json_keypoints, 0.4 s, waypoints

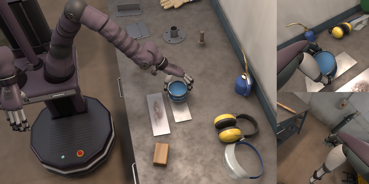R 483 75 1184, 0 0 -100, 100 0 0, 114, tips 15 -24 137, 21 109 141, 4 109 141, -13 110 136, -28 111 118. L 365 710 959, 31 -1 -95, -18 -98 -5, 82, tips 15 3 140, 21 -94 141, 4 -95 140, -13 -90 136, -28 -94 121. Camera 1244 515 2213, -59 1 -81, 17 98 -11
{"right": {"points": [483.6, 75.7, 1304.2, 416.3, 75.4, 1184.3, 550.5, 75.5, 1184.0], "thumb": [15.0, -24.4, 137.4], "index": [21.0, 109.2, 140.6], "middle": [3.9, 109.5, 140.5], "ring": [-12.5, 110.0, 135.9], "little": [-28.1, 111.1, 118.2]}, "left": {"points": [327.7, 710.5, 1073.0, 356.1, 659.7, 956.3, 374.4, 759.9, 961.7], "thumb": [14.9, 2.8, 139.6], "index": [20.9, -93.7, 140.6], "middle": [3.8, -94.7, 140.4], "ring": [-12.7, -90.2, 135.9], "little": [-27.8, -93.8, 121.1]}}

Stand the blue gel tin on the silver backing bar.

{"right": {"points": [483.7, 75.7, 1304.2, 416.4, 75.3, 1184.3, 550.6, 75.4, 1184.0]}, "left": {"points": [328.7, 710.3, 1064.6, 358.6, 666.6, 948.4, 374.1, 752.3, 952.9], "thumb": [15.2, -13.7, 139.6], "index": [21.0, -84.4, 140.6], "middle": [4.1, -88.6, 139.6], "ring": [-12.4, -88.2, 135.8], "little": [-27.8, -93.6, 121.1]}}
